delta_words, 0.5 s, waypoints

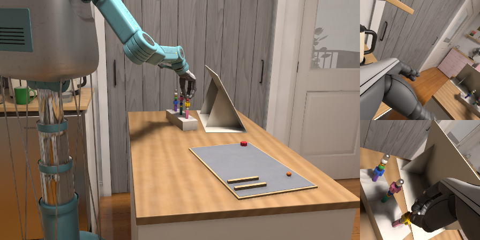R 40 307 1530, 0 100 0, 68 0 74, 4, tips 16 38 123, 24 57 125, 6 57 125. L -676 164 1769, 85 37 -38, -36 -12 -93, 96, tips 15 12 123, 21 -106 124, 4 -106 125. Base. Camera 463, 0 27 96, 100 -2 0

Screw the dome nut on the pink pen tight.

R right 1 away 3 cw 63 close 4t499507498i499496499m500495498 L right 0t500500500
